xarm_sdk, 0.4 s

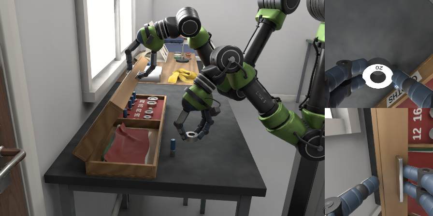R 610 34 236, 52 -1 -85, -85 1 -52, 27, tips 0 -8 146, 12 37 147, -12 37 147. L 411 219 91, 7 -12 -99, 87 49 0, 29, tips 0 24 145, 12 -22 146, -12 -23 147. Base. Camera 471 975 464, 3 -93 -36, -100 -5 3
right.set_servo_cartesian([610.1, 33.6, 235.8, -148.5, 0.1, -90.7])
right.set_gripper_position(185)
right.move_thumb(0.0, -7.8, 145.6)
right.move_index(11.5, 36.8, 146.6)
right.move_middle(-11.5, 36.5, 147.1)
left.set_servo_cartesian([411.0, 219.2, 90.6, -179.9, 8.0, 119.5])
left.set_gripper_position(198)
left.move_thumb(0.0, 24.0, 145.2)
left.move_index(11.5, -21.9, 146.2)
left.move_middle(-11.5, -23.1, 146.6)
base.move(0.0, 0.0, 0.0)

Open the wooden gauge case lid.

right.set_servo_cartesian([612.0, 33.2, 237.0, -148.8, 0.1, -90.7])
right.set_gripper_position(25)
right.move_thumb(0.0, 4.9, 138.5)
right.move_index(11.5, 23.7, 144.6)
right.move_middle(-11.5, 23.3, 144.7)
left.set_servo_cartesian([411.1, 219.3, 90.9, -180.0, 8.0, 119.5])
left.set_gripper_position(98)
left.move_thumb(0.0, 9.5, 140.1)
left.move_index(11.5, -9.1, 142.2)
left.move_middle(-11.5, -11.0, 142.7)
